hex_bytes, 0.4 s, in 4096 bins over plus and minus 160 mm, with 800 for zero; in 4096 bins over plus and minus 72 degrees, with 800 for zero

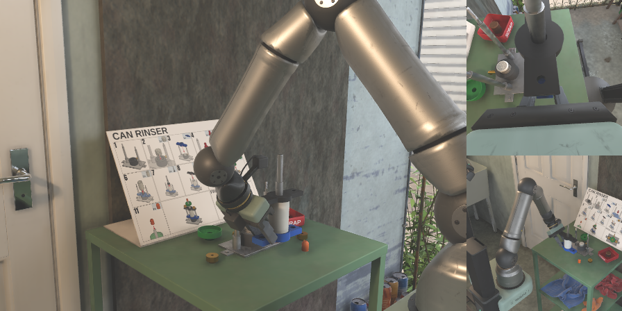R 69 376 970, 46 77 44, 68 0 -73, 32. Camera 450, 0 20 98, 100 -1 0

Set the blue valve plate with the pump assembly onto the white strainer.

A656895A8800800800CD3
